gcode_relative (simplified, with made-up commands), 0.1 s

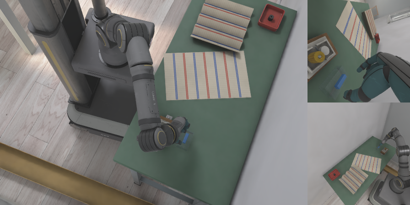R 409 -308 81, 40 -8 -91, 19 98 0, 31, tips 13 9 104, 13 69 105, 5 36 62. Base. Camera 380 -620 1150, -9 34 -94, 96 27 1

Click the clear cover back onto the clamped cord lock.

G91 G1 X1.5 Y0.3 Z-4.3 A0.2 B0.2 C0.5 S31.1
